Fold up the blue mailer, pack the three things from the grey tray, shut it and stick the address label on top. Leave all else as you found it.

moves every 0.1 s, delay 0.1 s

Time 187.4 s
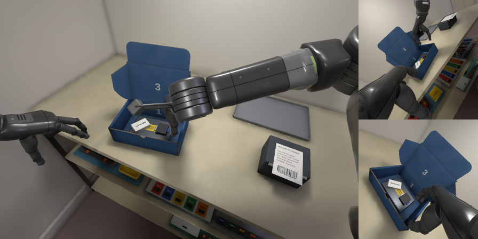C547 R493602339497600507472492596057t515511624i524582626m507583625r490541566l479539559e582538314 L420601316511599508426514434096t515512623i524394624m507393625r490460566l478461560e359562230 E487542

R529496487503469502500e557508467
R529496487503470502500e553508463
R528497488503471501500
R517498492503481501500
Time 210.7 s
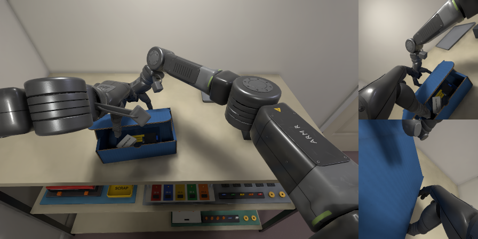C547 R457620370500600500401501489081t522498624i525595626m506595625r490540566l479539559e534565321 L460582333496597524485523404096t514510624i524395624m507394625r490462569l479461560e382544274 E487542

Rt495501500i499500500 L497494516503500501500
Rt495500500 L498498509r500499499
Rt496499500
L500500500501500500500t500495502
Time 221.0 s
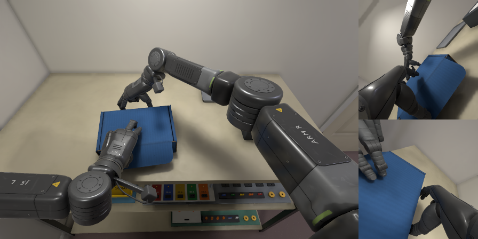C547 R457620371500600501401500490080t515499624i524594625m506594625r490540566l479539560e535566322 L461615327490581558479555419096t513513623i524399626m507394625r490460566l479461560e382575272 E487542

L498496505488500498500
L498491506476499496500t503499500e495470503
L499490504470500495500t503499500e496464504
L501490498472500495500e497469503
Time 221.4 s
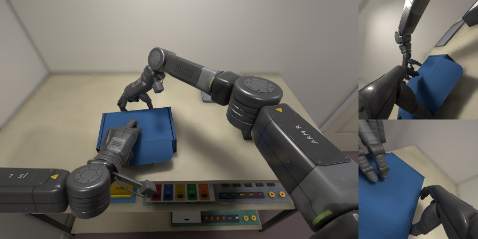C547 R457620371500600501401500490080t515499624i523594625m506594625r490540566l479539560e535566322 L460614328492589544480542412096t515513623i524399626m507394625r490460566l479461560e381570273 E487542

L503490490482500496500
L504492486t501499500
L503499486503500501500t499499500
L502502490508500502500t498500500
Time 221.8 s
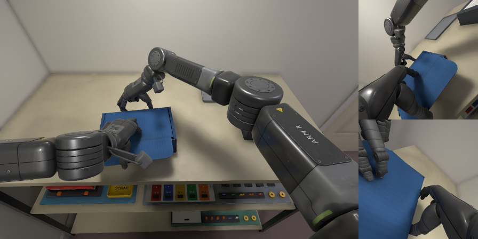C547 R457620371500600500401500490080t515499624i523594625m506594625r490540566l479539560e535566321 L461611324497598519482518403096t517512623i524398626m507394625r490460566l479461560e381561273 E487542

Li500495498
L501501498i500495498
Li501495498
Li501494498
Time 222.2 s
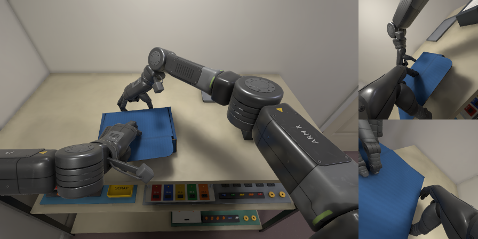C547 R457620371500600501401500490080t515499624i523594625m506594625r490540566l479539560e535566321 L461612322495597526481524405096t515512623i523397625m507394625r490460566l479461560e381563273 E487542

hold
hold
hold
Ri501501500 L500499503502500500500i500502500
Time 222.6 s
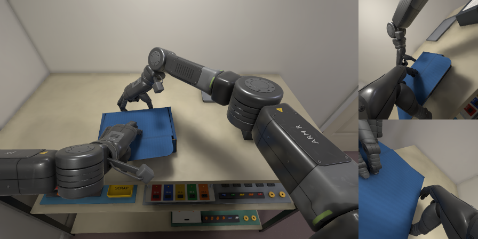C547 R457620371500600500401500490080t515499624i523594625m506594625r490540566l479539560e535566321 L461612322495597526481524405096t515512623i524391623m507394625r490460566l479461560e381563273 E487542

L500499506503500500500i500503501
L499498508506500501500
L499496508510500502500
L499495508513500503500
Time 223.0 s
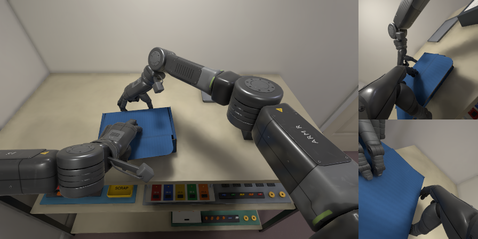C547 R457620371500600500401500490080t515499624i524595625m506594625r490540566l479539560e535566321 L461612325495595531481530407096t515512623i524394624m507394625r490460566l479461560e381565273 E487542

L500494508514500502500e502505501
Ri501500500 L500495506510500502500
L500497504t498499500
hold
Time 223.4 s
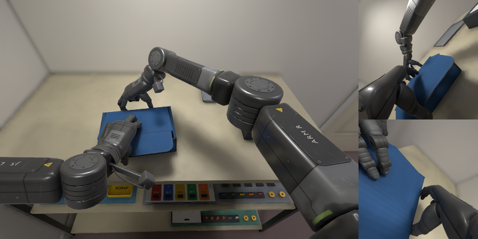C547 R457620371500600501400500490080t514499624i523595625m506594625r490540566l479539560e535566321 L461610327492589545480543412096t517513622i524394624m507394625r490460566l479461560e381566274 E487542

hold
Rt501500500i502500500 Lt497498500
Lt497497500
Lt497496501
Rt502500500i503499500 Lt498495501
Lt498493502
Lt498492502
Rt502499500
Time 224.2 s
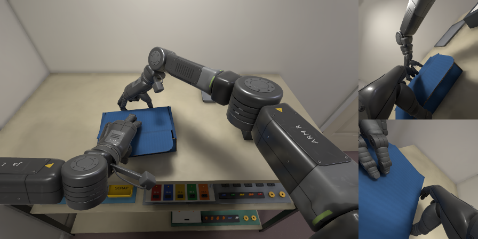C547 R457620371500600501400500491079t515500624i524594625m506594625r490540566l479539560e535566321 L461610328492589545480543412096t516512622i524394624m507394625r490460566l479461560e381566274 E487542

Lt498495501
Lt497496500
hold
Ri502500500
hold
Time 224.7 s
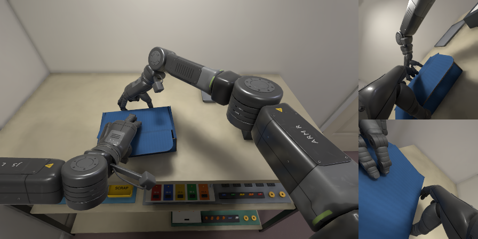C547 R457620371500600500400500491080t515499624i524594625m506594625r490540566l479539560e535566321 L461610328492589545480543412096t515512622i524394624m507394625r490460566l479461560e381566273 E487542

hold
Lt498499501
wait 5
Ri503501501 Lt499496501
hold
hold
Ri502499500
hold
L500499504504500500500
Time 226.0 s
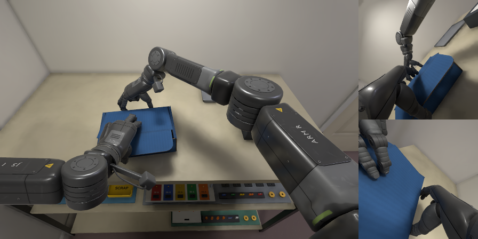C547 R457620371500600501400500491081t515499624i524595626m506594625r490540566l479539560e535566321 L461610328492589545480543412096t515511623i524394624m507394625r490460566l479461560e382566274 E487542

Ri502499499 L500500507507500501500
L499500509510500502500
Ri502499500 L499499510511500502500
L498498512
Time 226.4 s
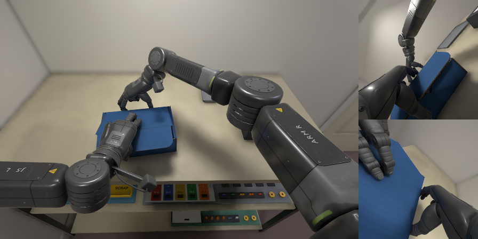C547 R457620371500600501400500491080t515499624i524594625m506594625r490540566l479539560e535566321 L460609331490583555479553418096t515510623i524394624m507394625r490460566l479461560e382570273 E487542

L498497513
L498497512500500500500r500499501
hold
Rt503500501
